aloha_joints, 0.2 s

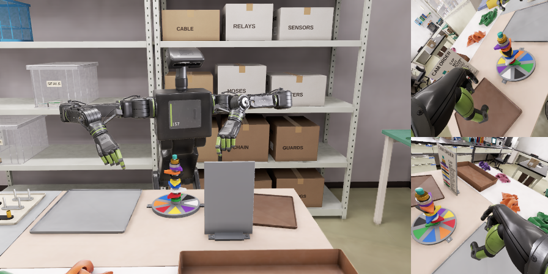R joints 94 84 -88 110 101 -53 21, 452 -320 203, -6 37 -93, 98 17 0, 40, tips 15 9 115, 15 85 116, 6 44 74, -10 40 66, -21 39 60. L joints 102 49 -92 116 84 -58 27, 454 94 216, 0 -1 -100, -70 71 -1, 40, tips 15 -9 115, 15 -84 116, 7 -44 74, -10 -40 66, -21 -40 60. Torso joints 390. Base. Camera 1701 -311 642, -93 24 -26, 25 97 0
[1.779, 0.850, -1.611, 2.032, 1.469, -1.011, 0.469, 0.42, 0.015, -0.009, 0.115, 0.015, -0.084, 0.116, 0.007, -0.044, 0.074, -0.010, -0.040, 0.066, -0.021, -0.040, 0.060, 1.638, 1.470, -1.544, 1.919, 1.765, -0.927, 0.359, 0.42, 0.015, 0.009, 0.115, 0.015, 0.085, 0.116, 0.006, 0.044, 0.074, -0.010, 0.040, 0.066, -0.021, 0.039, 0.060, 0.390, 0.000, 0.000, 0.000]

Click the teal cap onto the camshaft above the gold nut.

[1.758, 0.859, -1.621, 2.038, 1.445, -0.997, 0.469, 0.41, 0.014, -0.010, 0.115, 0.015, -0.084, 0.116, 0.007, -0.043, 0.073, -0.010, -0.040, 0.066, -0.021, -0.040, 0.059, 1.637, 1.470, -1.544, 1.919, 1.765, -0.927, 0.359, 0.41, 0.015, 0.009, 0.115, 0.014, 0.084, 0.117, 0.006, 0.044, 0.074, -0.010, 0.040, 0.065, -0.021, 0.039, 0.060, 0.390, 0.000, 0.000, 0.000]
